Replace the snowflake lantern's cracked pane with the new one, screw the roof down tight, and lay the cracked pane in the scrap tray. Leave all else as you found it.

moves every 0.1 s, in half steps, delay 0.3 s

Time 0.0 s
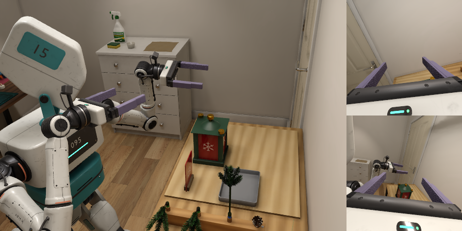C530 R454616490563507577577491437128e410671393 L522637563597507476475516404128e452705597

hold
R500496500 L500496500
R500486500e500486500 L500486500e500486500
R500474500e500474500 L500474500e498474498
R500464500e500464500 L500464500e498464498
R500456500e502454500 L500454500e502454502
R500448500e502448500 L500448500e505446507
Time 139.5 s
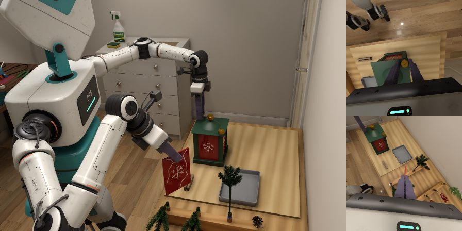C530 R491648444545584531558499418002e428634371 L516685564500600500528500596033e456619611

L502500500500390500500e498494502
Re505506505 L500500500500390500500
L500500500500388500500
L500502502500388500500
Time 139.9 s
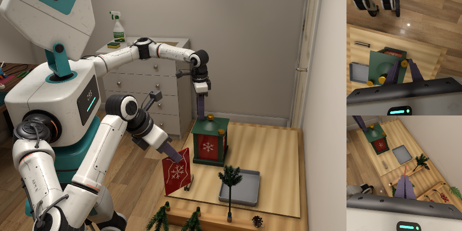C530 R491648444545584531558499418002e428634371 L516685565500600500481500598033e457619611

L500500500500388500500
L500500500500388500500e498492502
L500500500500390500500
L500500500500390500500
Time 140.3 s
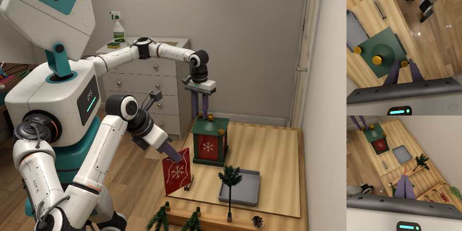C530 R491648444545584531558499418002e429635371 L516685565500600500413500550033e456619611

L500500500500388500500
L500498500500388500500
L500500500500390500500
L500500500500390500500e498494502
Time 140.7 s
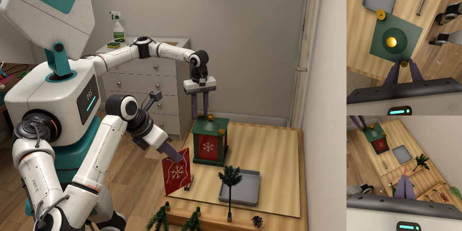C530 R491648444545584531558499418002e429634371 L516685565500600500406500467033e457618611

L500500500500388500500
L500500500500388500500
L500500500500390500500
L500500500502390500500
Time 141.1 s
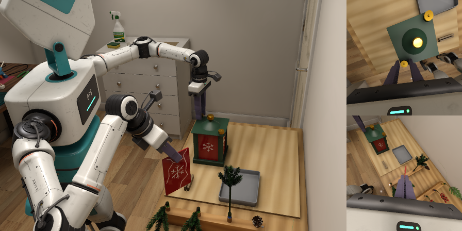C530 R491648444545584531558499418002e429634371 L516685565500600500463500407033e457618611

L500500500502388500500e500492498
L500500500500388500500
L500500502500390500500
L500500500500396500467
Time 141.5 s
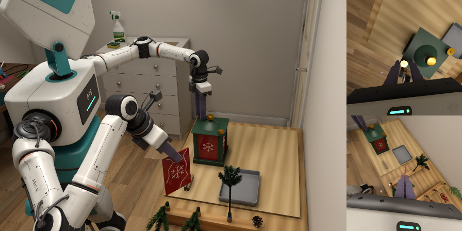C530 R491648444545584531558499418002e429634371 L516685565500600500546500411033e457618611

L500500500500436500500
L500500500500480500500
hold
L500500500500500500500
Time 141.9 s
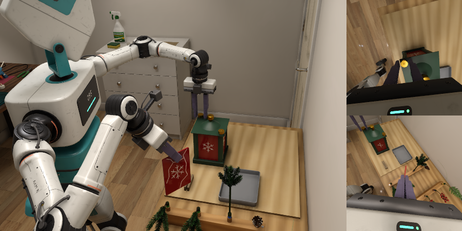C530 R491648444545584531558499418002e429635371 L516685565500600500595500470033e457617611

hold
L500500500500508500500
L500500500500550500500
L500500500500592500500
L500500500500610500500
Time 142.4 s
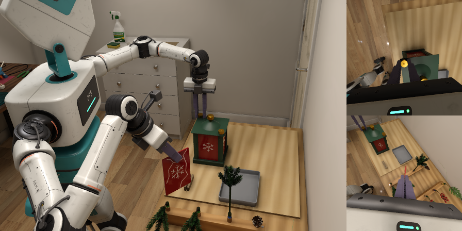C530 R491648444545584531558499418002e429635371 L516685565500600500596500473022e457617611

L500500500500614500500e498496502
L500500500500616500500
L500500500500616500500
L500500500500616500500
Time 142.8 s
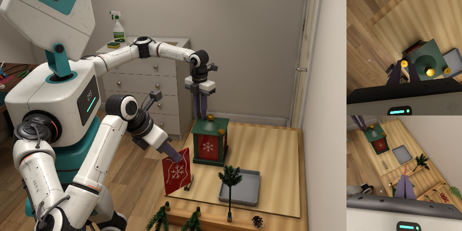C530 R491648444545584531558499418002e429635371 L516685565500600500565500424022e457618611

L500500500500614500500
L500500500500614500500
L500500500500616500500e500498500
L500500500500616500500
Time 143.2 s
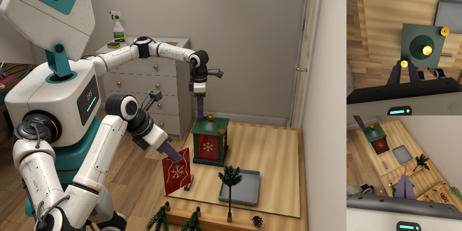C530 R491648444545584531558499418002e429635371 L516685565500600500482500402022e457618611

L500500500500614500500
L500500500500614500500
L500500500500616500500
L500500500500616500500e500498500
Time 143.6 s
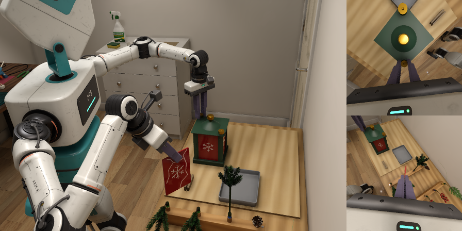C530 R491648444545584531558499418002e429635371 L516685565500600500412500452022e456618611

L500500500500616500500
L500500500500614500500
L500500500500614500500
L500500500500616500500
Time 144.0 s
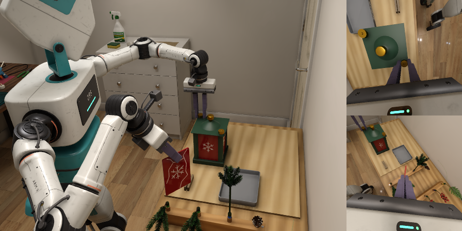C530 R491648444545584531558499418002e429635371 L516685565500600500407500537022e456619611

L500500500500616500500e503494496
Re498500498 L500500500500614500500
L500500500502606500511
L500500500502566500500
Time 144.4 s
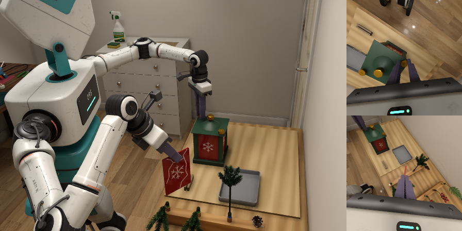C530 R491648444545584531558499418002e429635371 L516685565500600500470500596022e456619611

L500500500500524500500
L500500500500504500500
hold
hold
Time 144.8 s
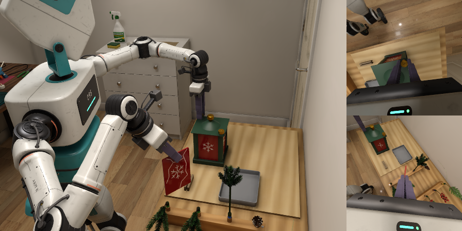C530 R491648444545584531558499418002e429634371 L516685565500600500541500591032e457618611

L500500500500452500500
L500500500500404500500
L500500500500390500500
L500500500500390500500
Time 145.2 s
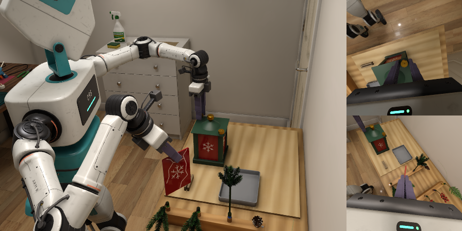C530 R491648444545584531558499418002e429634371 L516685565500600500538500593033e456618611

L500500500500390500500
L500500500500388500500
L500500500500388500500
L500500500500390500500
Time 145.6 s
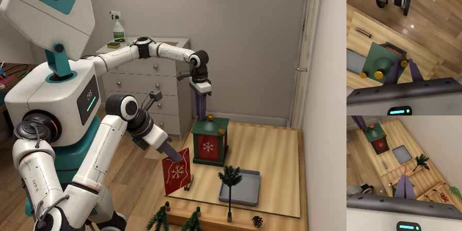C530 R491648444545584531558499418002e429634371 L516685565500600500456500590033e457619611

L500500500500390500500e498494502
L500500498500388500500
L500500498500388500500
L500500500500388500500
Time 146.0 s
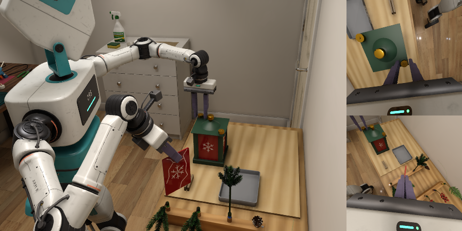C530 R491648444545584531558499418002e429634371 L516685565500600500403500526033e457619611

L500500502500390498500
L500500502500390498500
L500500500500388500500e495494503
L500500500500388500500
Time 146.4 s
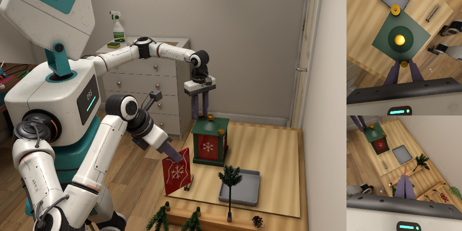C530 R491648444545584531558499418002e428634371 L516685565500600500417500444033e457618610

L500498498500390500500
L500500500500390500500
L500500500500388500500
L500500500500388500500e498494502
